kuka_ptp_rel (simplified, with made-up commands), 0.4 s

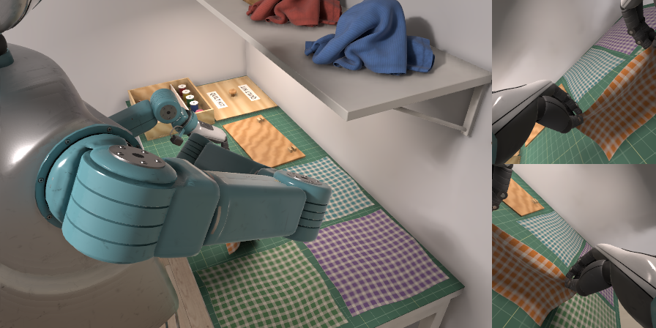R joints 61 9 -95 95 23 -98 112, 423 -10 915, 0 0 -100, 92 -40 0, 0, tips 16 42 123, 21 54 125, 4 54 124. L joints 20 22 -23 100 26 -69 2, 491 177 916, 0 0 -100, -91 40 0, 0, tips 16 -41 123, 21 -55 125, 4 -55 124. Torso joints 421. Base. Camera -85 -546 1587, 56 58 -59, 70 -71 -4

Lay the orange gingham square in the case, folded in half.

R: PTP_REL {A1 3.26, A2 -1.80, A3 2.95, A4 5.78, A5 3.10, A6 -5.92, A7 0.99}
L: PTP_REL {A1 0.78, A2 3.47, A3 2.44, A4 9.50, A5 0.61, A6 -8.72, A7 2.98}
